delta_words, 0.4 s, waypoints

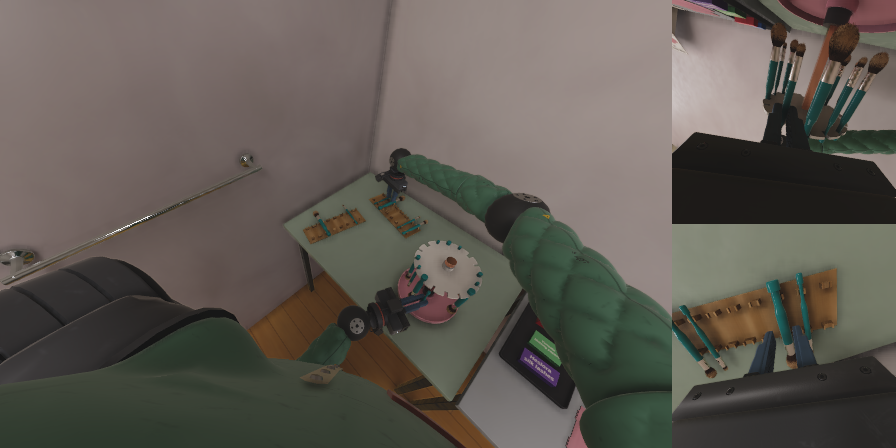R 262 740 786, 0 100 0, -48 0 88, 25. L 244 636 244, 95 1 30, -30 0 96, 8. Base. Camera 1566, 0 77 64, 100 0 0

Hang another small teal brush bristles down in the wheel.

R left 2 down 5 away 1 ccw 1 L right 4 near 1 ccw 1 tipright 1 close 1 B500500500
